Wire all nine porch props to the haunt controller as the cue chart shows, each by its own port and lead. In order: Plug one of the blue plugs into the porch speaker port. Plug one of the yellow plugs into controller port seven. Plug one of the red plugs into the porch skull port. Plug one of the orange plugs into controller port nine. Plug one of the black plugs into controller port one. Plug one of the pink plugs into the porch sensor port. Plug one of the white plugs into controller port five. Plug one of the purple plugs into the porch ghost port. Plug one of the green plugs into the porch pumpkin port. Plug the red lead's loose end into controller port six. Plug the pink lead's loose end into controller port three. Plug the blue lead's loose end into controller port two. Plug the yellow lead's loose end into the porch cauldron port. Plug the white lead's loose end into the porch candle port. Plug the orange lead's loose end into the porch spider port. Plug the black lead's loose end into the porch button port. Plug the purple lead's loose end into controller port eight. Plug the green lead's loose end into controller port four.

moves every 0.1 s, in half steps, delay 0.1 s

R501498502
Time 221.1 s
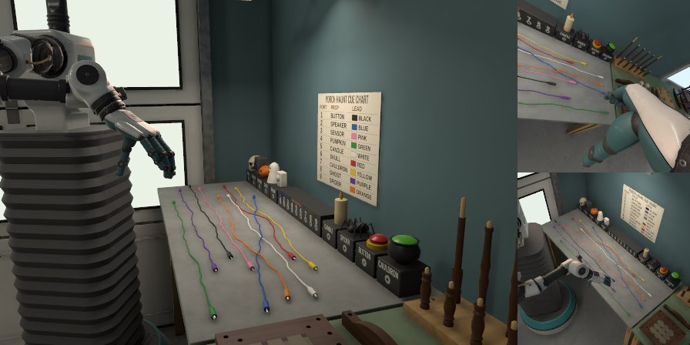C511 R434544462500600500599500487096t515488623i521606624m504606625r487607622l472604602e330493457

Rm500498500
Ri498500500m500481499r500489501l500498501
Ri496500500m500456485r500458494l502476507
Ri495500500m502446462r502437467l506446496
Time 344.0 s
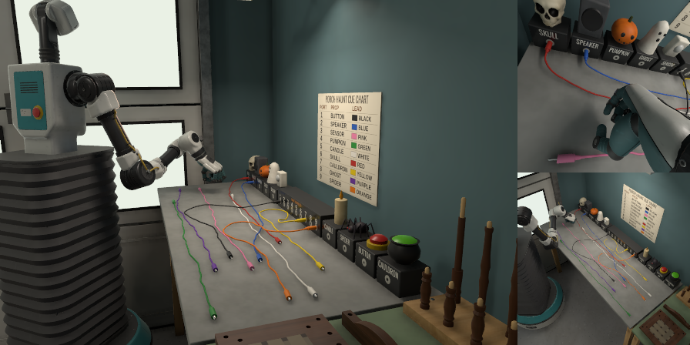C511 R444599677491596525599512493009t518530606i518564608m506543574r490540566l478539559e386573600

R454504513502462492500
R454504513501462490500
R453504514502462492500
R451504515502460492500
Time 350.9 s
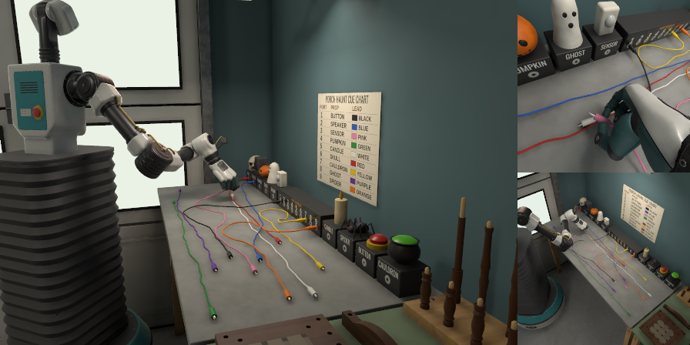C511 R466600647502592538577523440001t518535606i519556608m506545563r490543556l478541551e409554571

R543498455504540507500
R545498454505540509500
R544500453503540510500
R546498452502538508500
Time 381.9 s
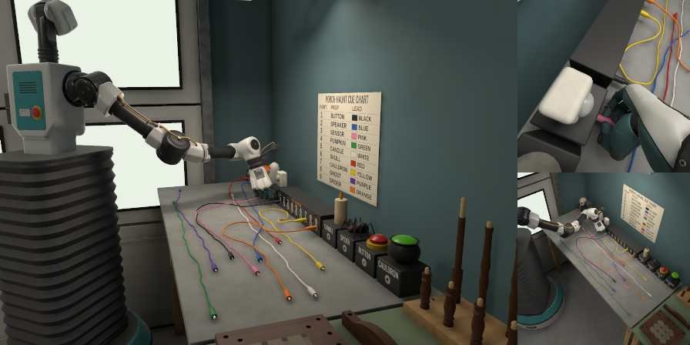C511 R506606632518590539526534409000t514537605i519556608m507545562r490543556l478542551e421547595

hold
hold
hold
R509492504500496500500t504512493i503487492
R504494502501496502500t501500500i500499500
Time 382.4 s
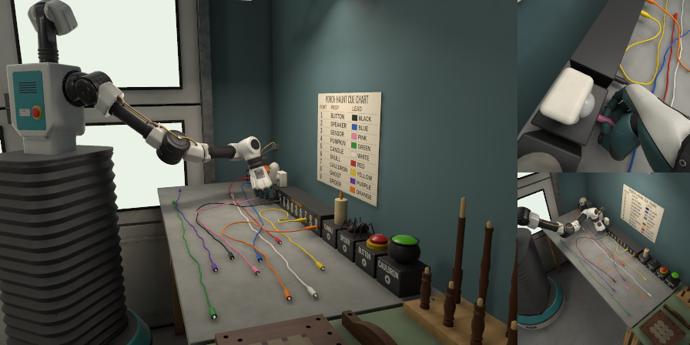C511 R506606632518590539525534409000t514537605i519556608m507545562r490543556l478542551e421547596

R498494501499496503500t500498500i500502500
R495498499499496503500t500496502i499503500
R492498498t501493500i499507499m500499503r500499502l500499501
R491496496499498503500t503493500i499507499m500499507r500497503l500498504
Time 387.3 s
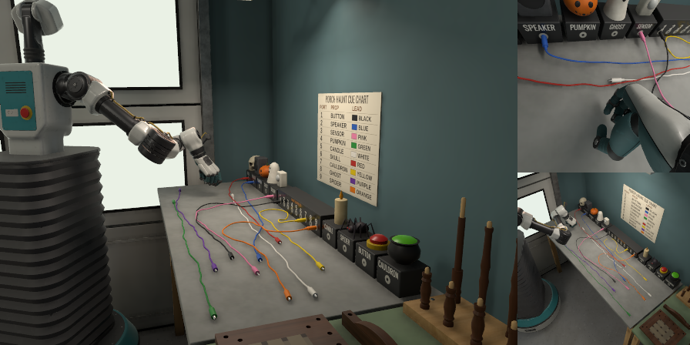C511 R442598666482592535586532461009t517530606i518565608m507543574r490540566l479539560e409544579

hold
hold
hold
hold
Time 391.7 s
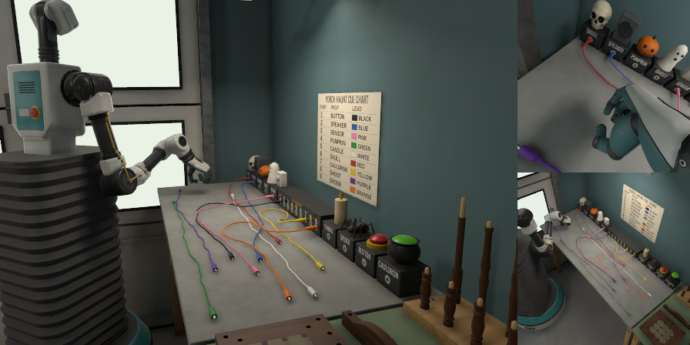C511 R435598667490597521596503529008t518530606i518564608m507543574r490540566l479539560e373576587

B508470434
B507475444
B505481458
B504488474
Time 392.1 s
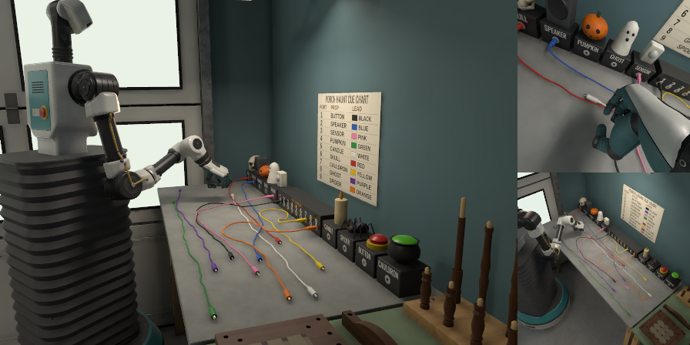C511 R455598644494597522599503513008t518530606i518564608m507543574r490540566l479539560e381577574

B502495489
hold
hold
hold
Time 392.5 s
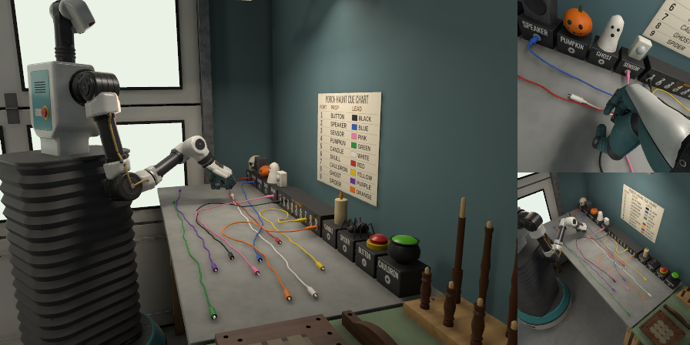C511 R459598637495597523600503508008t518530606i518564608m507543574r490540566l479539560e382577571

hold
hold
hold
R498496501
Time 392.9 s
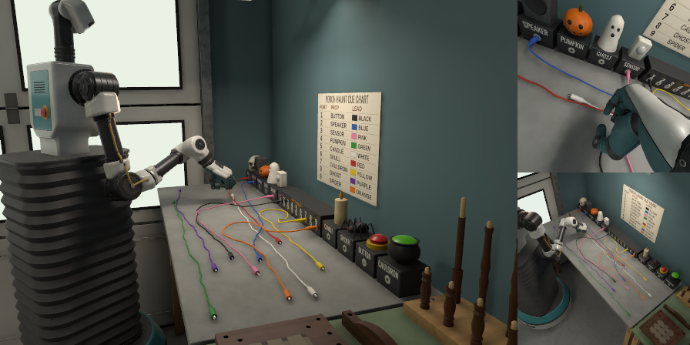C511 R459598637495597523600503508008t518530606i518564608m507543574r490540566l479539560e382577570

hold
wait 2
R506502517500492500500
R513508534501484502500
R522514552501478502500
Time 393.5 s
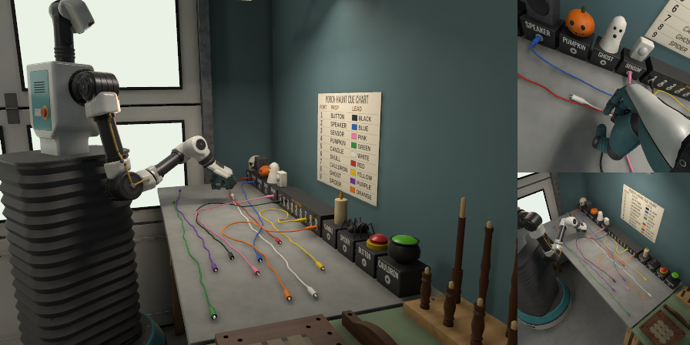C511 R460598638494597522599503511008t518530606i518564608m507543574r490540566l479539560e383577571

R525516557501474502500
R522512552501478502500
R515508537501482502500
R508502521
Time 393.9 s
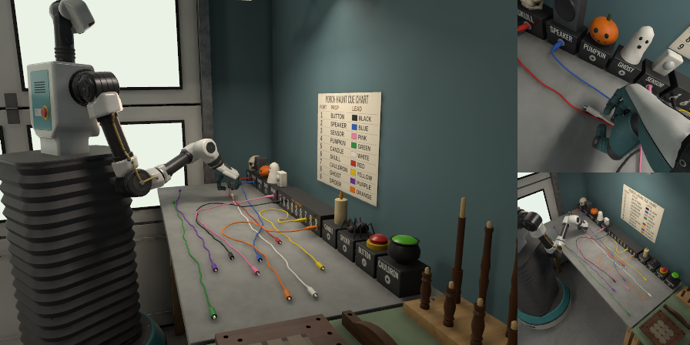C511 R464601647490597522597505525008t518530606i518564608m507543574r490540566l479539560e388576578

hold
hold
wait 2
R507508508500496500500
R515518514500494500500
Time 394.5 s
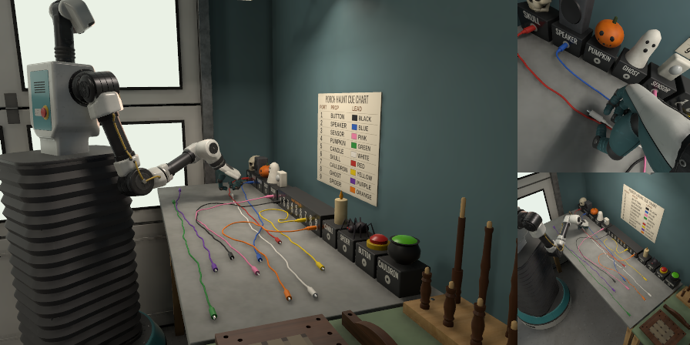C511 R465602650488597522596505529008t518530606i518564608m507543574r490540566l479539560e390575580

R518524515500494500500
R512522509
R505520504
R498518501
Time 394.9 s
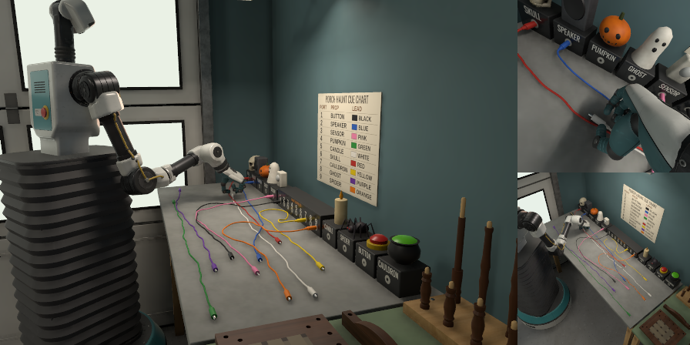C511 R468606652487597521595506532008t518530606i518564608m507543574r490540566l479539560e392574582

R501512502
R505508501
R512502504
R512500504
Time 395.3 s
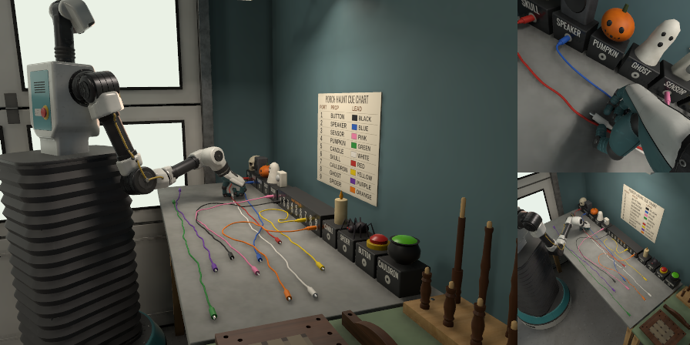C511 R469610653487597521595505532009t518530606i518564608m507543574r490540566l479539560e392574582

R507502503t499500500
R503506501
R500508500
hold
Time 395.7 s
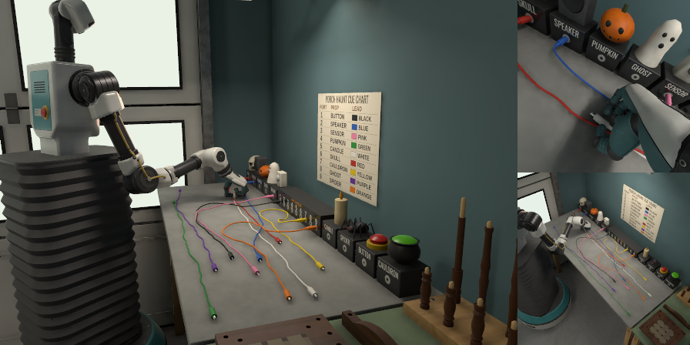C511 R471610653487597521595505532009t518530606i518564608m507543574r490540566l479539560e393574583

hold
Ri500495500
hold
Ri500495500
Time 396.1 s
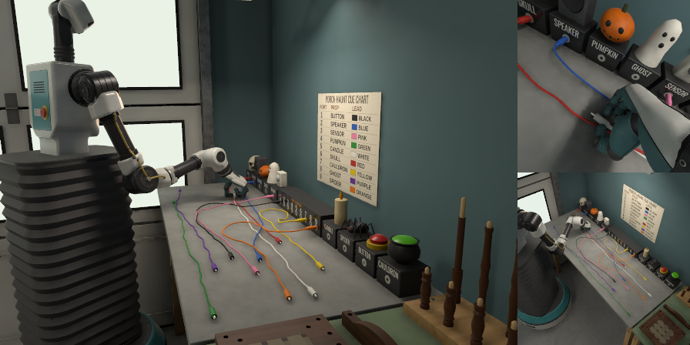C511 R471610653488597522595505532007t518530606i518561608m507543574r490540566l479539560e393574583

Ri500495500
Ri500495500
Rt499499501i500495500
Ri500495500
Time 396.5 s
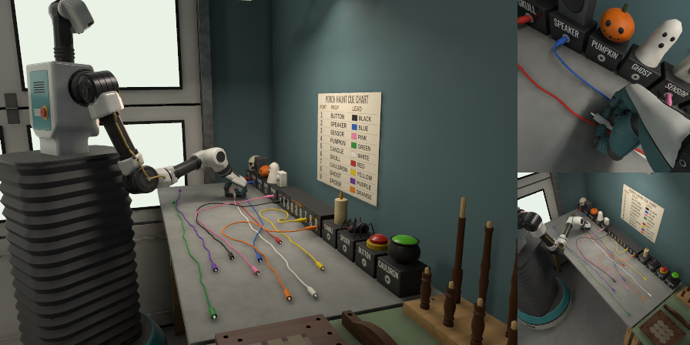C511 R471610653488597522595505532004t518530606i519556608m507543574r490540566l479539560e393574583

Rt499502500i500498499
Rt500508498i501495496m500500498r500501498l500501498
Rt500512496i502491494m500500497r500500497l501500497
R497504499t500512496i502490494m500500497r500500497l501501497
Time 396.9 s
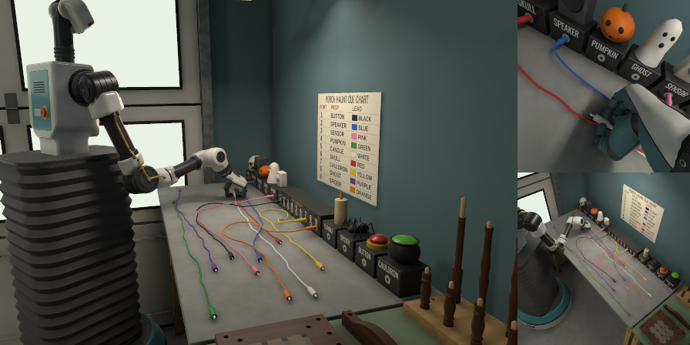C511 R471610653488597521595505532001t518533605i519554607m507543573r490540565l479539558e393574583

R498496501i502489494m500500497r500500497l501501497
R498488501t501511495i502488493m500500497r500500497
R500478500m500500497r500500497l500500498
R497468499t501511494i501487492m500500497r500500497l500500498
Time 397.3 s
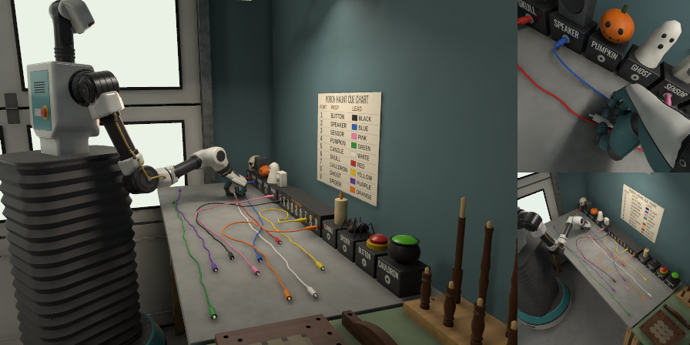C511 R471610653487597521595505532000t518534606i520554608m507543570r490540561l479540555e394574583

R497456499
R497452499i502487492m500500497r500501498l500501498
R498454501
R498464501
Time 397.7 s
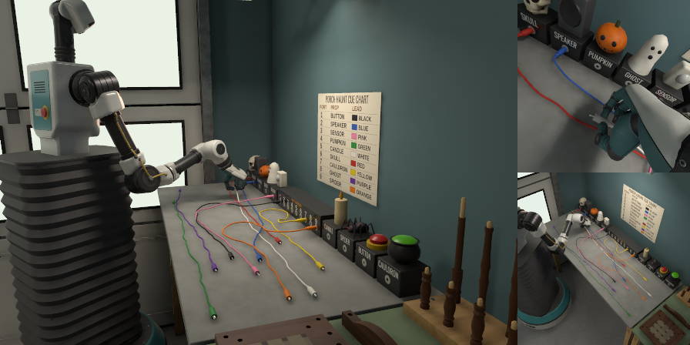C511 R471603653488597521595505532000t517534606i520554609m507543566r491540558l479540553e395573583

R498476501500498500500m500501498r499501499l500501499
hold
hold
Rm500501499r500501499
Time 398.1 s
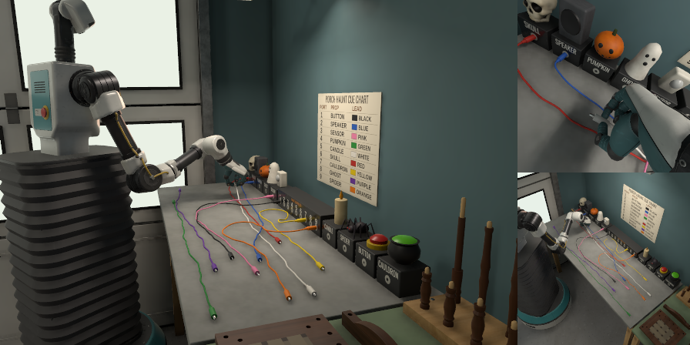C511 R471598653487597521594505532000t517534606i519555609m507544563r490542557l478542552e396573583

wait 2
R501496486501508502500
R507496465500518507500
R513496443499528510500
R517496431498536513500
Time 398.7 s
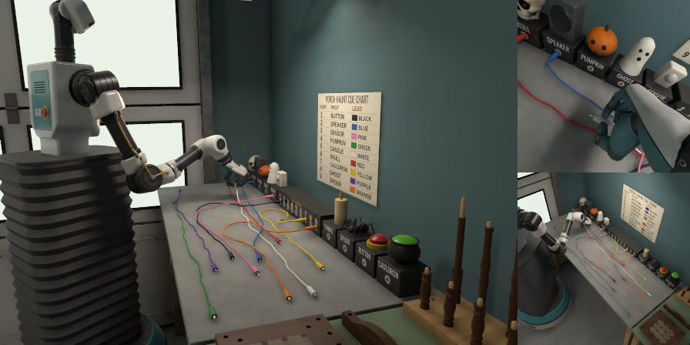C511 R472598651487597522596507528001t517534606i519555609m507545563r490542556l478542551e397573581

R519496426499538514500
R519494426498538515500
R519494426498538515500
R520494428498540515500
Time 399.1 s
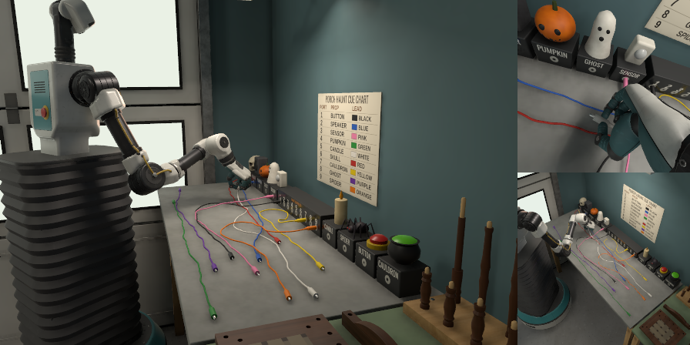C511 R476598635483595525598518500001t517534606i519555609m507545562r490542556l478542551e402570570

R520496428498538515500
R519496426499538514500
R517496434499534514500
R514494445500528512500
